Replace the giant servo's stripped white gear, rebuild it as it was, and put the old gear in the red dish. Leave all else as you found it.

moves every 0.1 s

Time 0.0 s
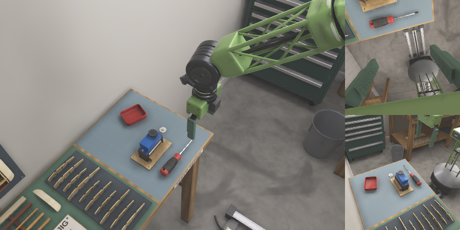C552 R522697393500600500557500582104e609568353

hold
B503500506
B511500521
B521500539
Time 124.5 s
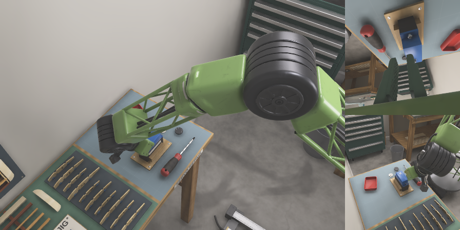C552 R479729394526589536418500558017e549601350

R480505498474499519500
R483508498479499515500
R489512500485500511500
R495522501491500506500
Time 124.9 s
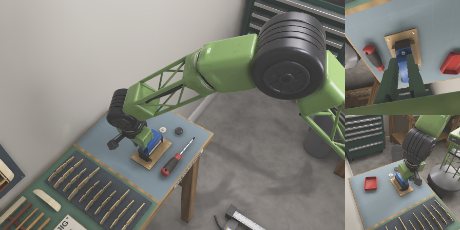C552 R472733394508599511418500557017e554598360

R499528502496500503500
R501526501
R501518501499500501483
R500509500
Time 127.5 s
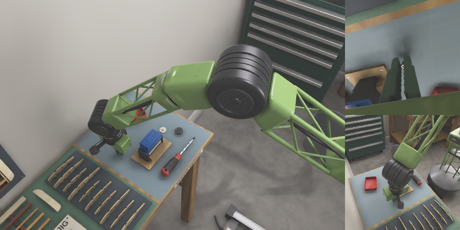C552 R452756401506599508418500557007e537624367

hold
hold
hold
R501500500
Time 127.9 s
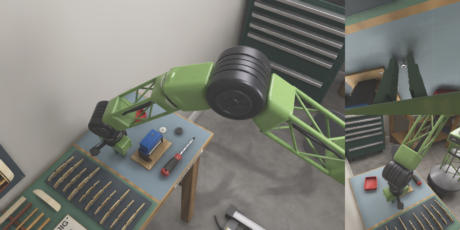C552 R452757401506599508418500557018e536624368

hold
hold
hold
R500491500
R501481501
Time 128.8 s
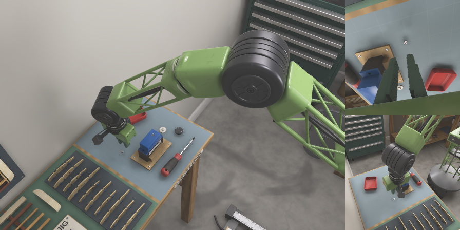C552 R458740404506599509418500557018e545612368

R534471514498500501500
R535480514496500503500
R539491515493500505500
R541498516490500506500
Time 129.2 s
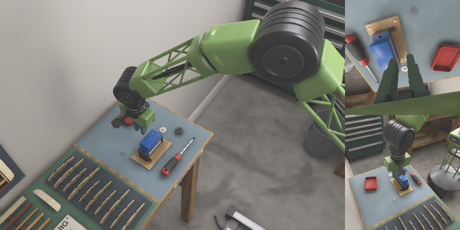C552 R474731410501600503418499557018e559598372

R536503514491500505500
R526508510493500504500
R514517504496500503500
R506525502498500501500
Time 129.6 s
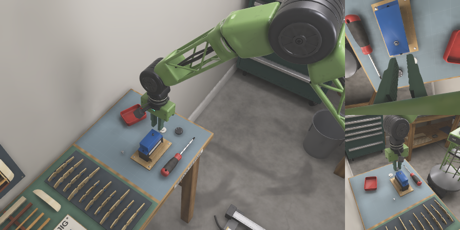C552 R486735415494600492418499557018e566594380

R501525498
R500518498
R500508499
R500503500
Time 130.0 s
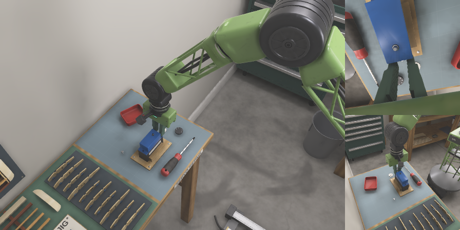C552 R486742414494599492418500557018e563598382

hold
R500500500500500500482
hold
hold
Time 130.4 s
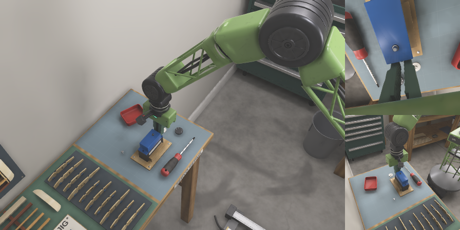C552 R486743414494599492418500557008e563598382

hold
hold
hold
hold
hold
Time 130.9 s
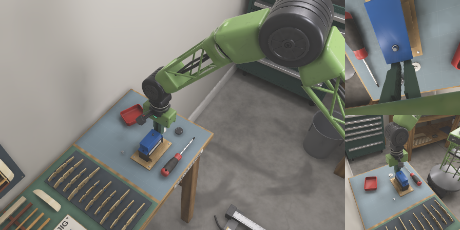C552 R486743414494599492418500557008e563598382

R500496500
R500490501
R501479502
R500472503
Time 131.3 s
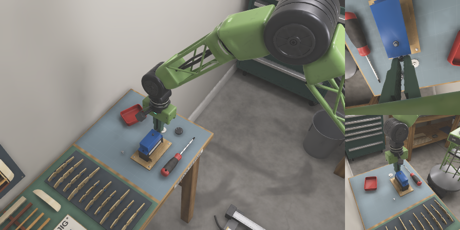C552 R487738415494599492418500557008e565596381

R496474507
R490482513
R483494520
R479505523
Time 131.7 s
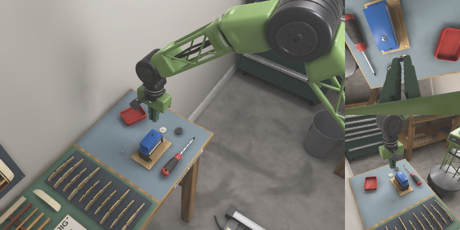C552 R481730421494599492418500557008e566596382

R479521524
R482533521
R485540518
R489541513
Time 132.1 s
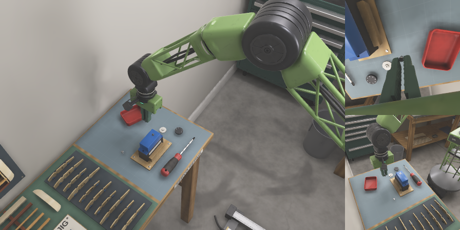C552 R474743429494599491418500557008e558609390

R494537507
R498530503
R500519500
R500511500500500500510
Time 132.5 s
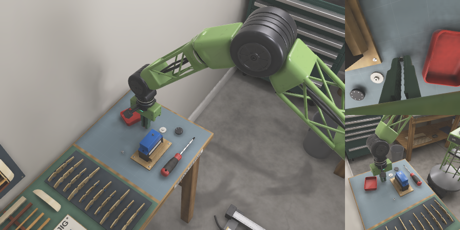C552 R473756431494599492418500557008e553617393

R500504500500500500509
hold
hold
hold
hold
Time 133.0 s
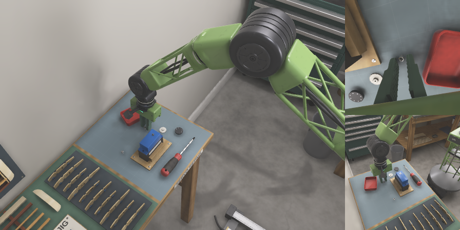C552 R473757431494599492418500557017e552618393

R500492500
R500482499
R501467497
R502457493500500500535
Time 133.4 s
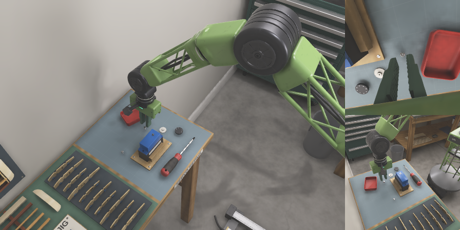C552 R473749431494599492418500557017e555613392

R503453488
R503457484
R504470479501500499500
R507482474502500498500
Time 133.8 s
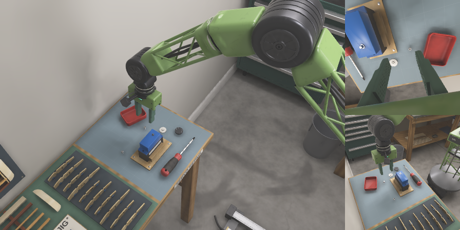C552 R475731424494600492418500557052e561601384

R509493466503500497500
R510499460505500497500
R508504464505500497500
R506507474503500497500
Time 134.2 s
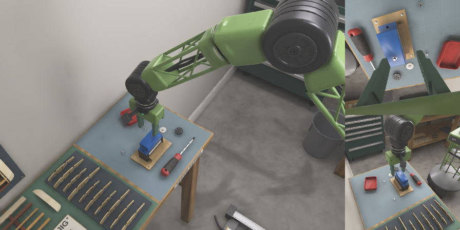C552 R478730408498600499418499557052e562595373

R504517486
R502525493
R500524499500500500500
R500517500
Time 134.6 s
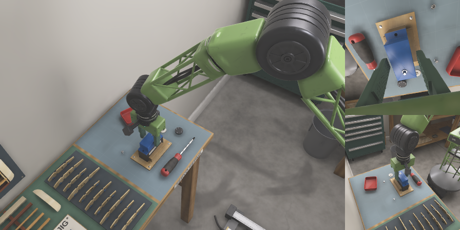C552 R479739405500600500418500557052e559598372

R500508500
R500503500
hold
R500500500500500500460
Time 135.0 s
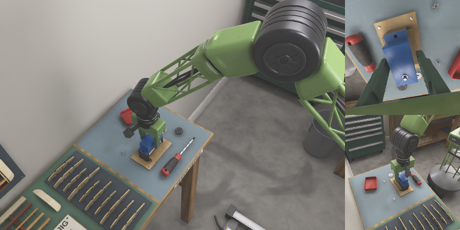C552 R479741404500600500418500557052e558599372

R500500500500500500460
R500500500500500500460
R500500500500500500462
hold
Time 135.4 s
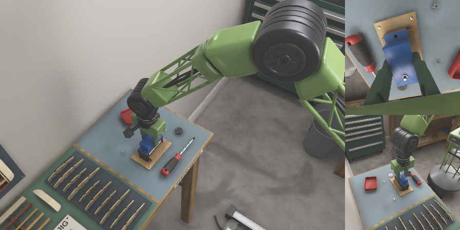C552 R479741404500600500418500557037e558599372

hold
hold
hold
R500494500
R500487500
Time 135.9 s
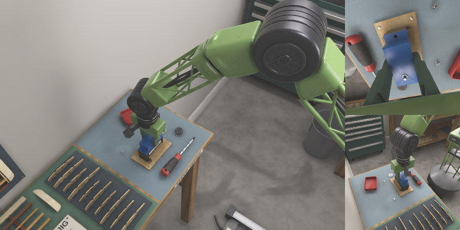C552 R479740405500600500418500557037e558599372

R500478500
R499474500
R497476501
R492482504
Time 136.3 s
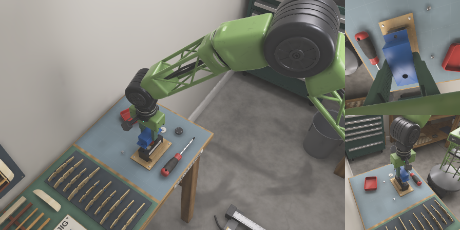C552 R479730405500600500418500557037e562594370

R480492510
R470499514
R463510517
R461517518
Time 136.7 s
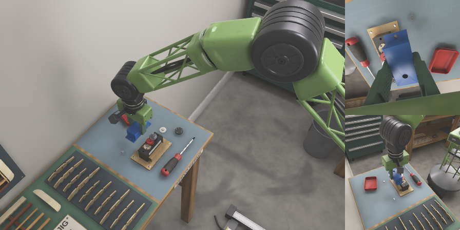C552 R467729410500600500418500557037e556602373

R461525518
R463530517
R468530515
R476530511
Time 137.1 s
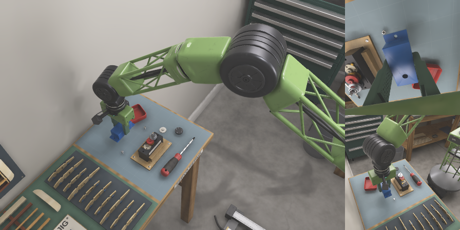C552 R452741417501600500418501557037e543620379

R486530506
R494531503
R499524501
R500515500500500500515
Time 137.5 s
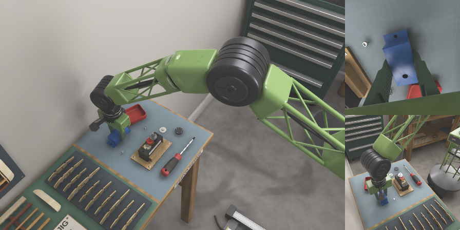C552 R448754419500600500418500557037e538629381

hold
R500502500
hold
hold
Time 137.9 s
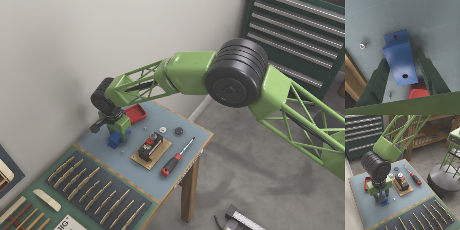C552 R448755419500600500418500557052e538630381

hold
R500492500
R501484500
R504475499
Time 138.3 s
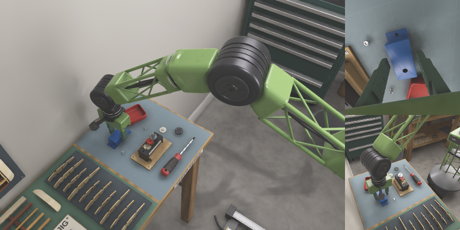C552 R448751419500600500418500557052e539628381

R509471497500500500482
R519469493
R530470490
R536470489
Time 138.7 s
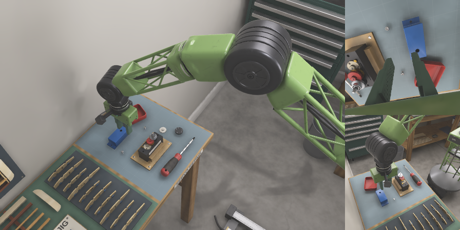C552 R458738416500600500418500557034e547615378

R539471488
R541479486
R542488486
R536497488
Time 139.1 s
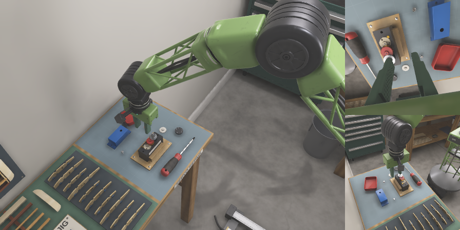C552 R476730410499600500418499557034e559598373

R528504491
R517514494
R508520498
R502521500
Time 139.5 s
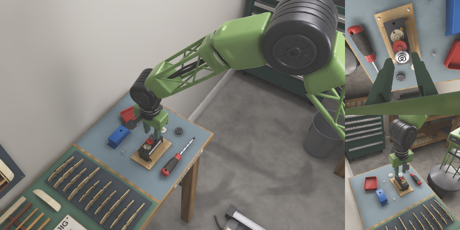C552 R482735408500600500418500557034e562595373

R500516500
R500508499
hold
R500500500
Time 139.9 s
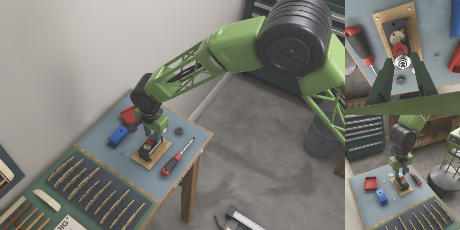C552 R482739408500600500418500557034e560598374

R499500500500500500466
hold
R500500500
hold
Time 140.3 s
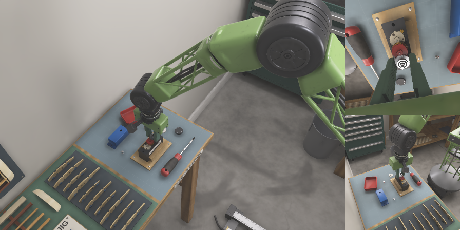C552 R482739408500600500418500557025e560598374

hold
hold
hold
hold
R500493500
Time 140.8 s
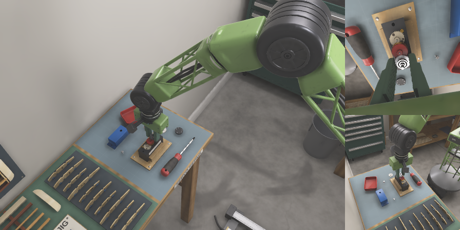C552 R482739408500600500418500557024e560598374

R499486501
R496485505
R492490510
R485496517
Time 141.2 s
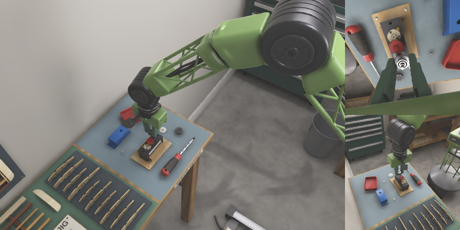C552 R480734410500600500418500557024e561597374

R479502523
R477513524
R480522521
R484530517
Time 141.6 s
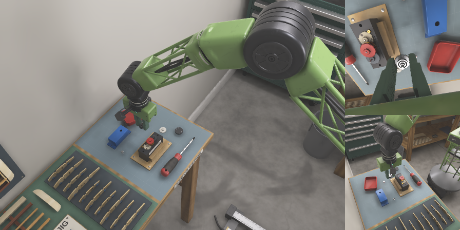C552 R472737419500600500418501557024e555606380

R488536514
R492537508
R497533503
R500523500
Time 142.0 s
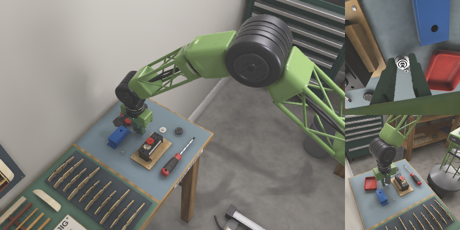C552 R468754424500600500418500557024e548617385

R500514500500500500510
R500506499500500500509
hold
hold
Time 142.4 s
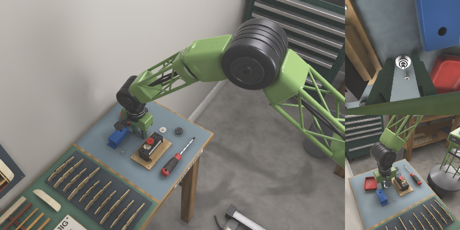C552 R468757423500600500418500557033e547619385

hold
hold
R500493500
R501484500
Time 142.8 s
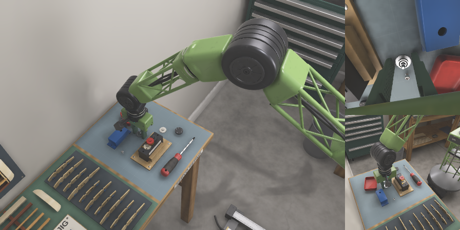C552 R468757423500600500418500557033e547619385

R502470498
R503460495
R507458489
R511462483
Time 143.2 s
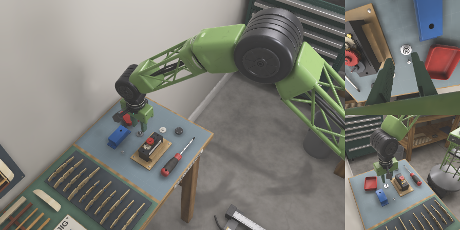C552 R469741421500600500418500557033e553609381

R513473477
R516484474
R517494472
R517500472500500500500
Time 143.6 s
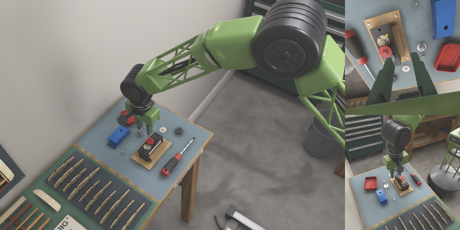C552 R476733410500600500418500557033e559598374

R512507480
R506514491
R502516497
R501514498
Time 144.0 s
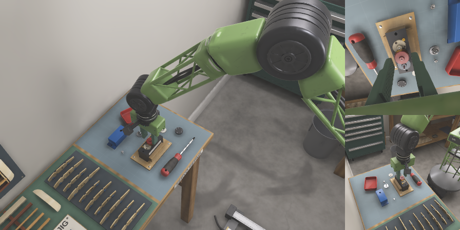C552 R479738404500600500418500557033e559597371

R500508500
hold
hold
R500500500500500500467
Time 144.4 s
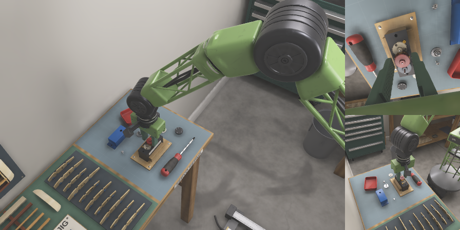C552 R479740404500600500418500557033e558599372

hold
hold
hold
hold
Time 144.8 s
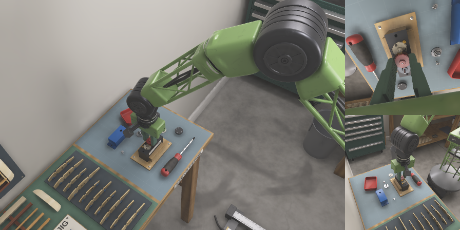C552 R479740404500600500418500557024e558599372

hold
hold
hold
R500492500
R499485500
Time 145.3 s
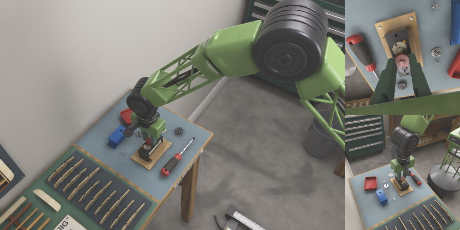C552 R479739404500600500418500557024e559598371

R495483501
R489487502
R478493505
R469500507
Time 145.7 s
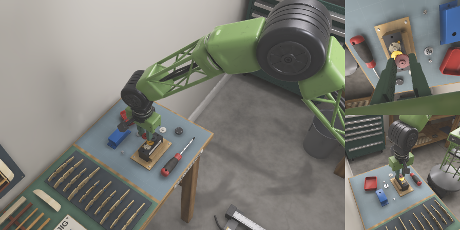C552 R474733405500600500418500557024e558598371

R466511508
R470519507
R474530505
R478538504
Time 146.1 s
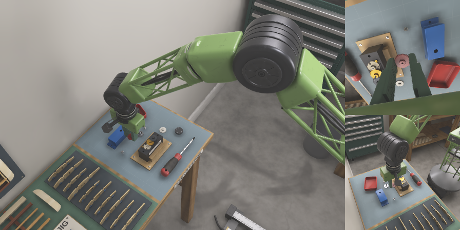C552 R461741408500600500418500557024e548611374

R487539503
R496534502
R499524501
R500515500500500500510
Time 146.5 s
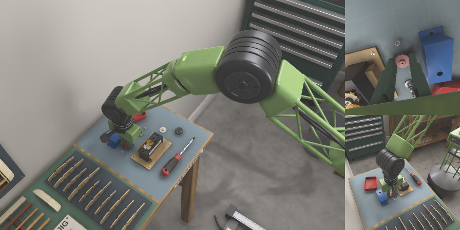C552 R458756409500600500418500557024e542621376

R500507500500500500509
hold
hold
hold
hold
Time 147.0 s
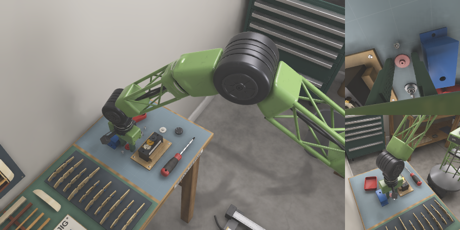C552 R458758409500600500418500557033e541622376

R500492500
R501482500
R504468500
R508460499
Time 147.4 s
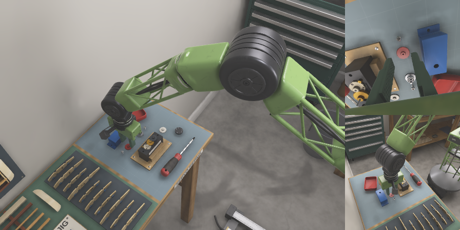C552 R459748409500600500418500557033e544617375

R515458499
R523463499
R530475499
R535485498
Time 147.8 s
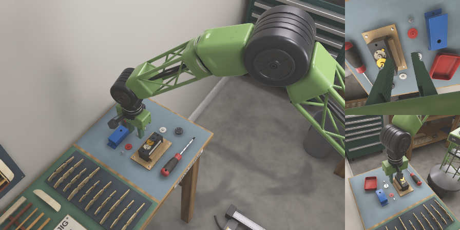C552 R470734409500600500418500557033e554603373

R536495498
R534501498
R523510499
R511516500
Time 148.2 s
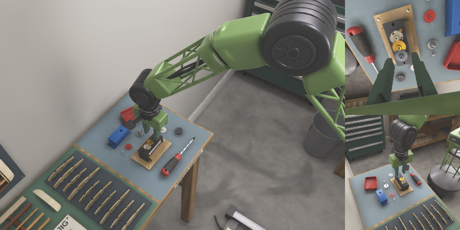C552 R482736408500600500418500557033e561596373

R503519500
R500515500
R499509500
hold
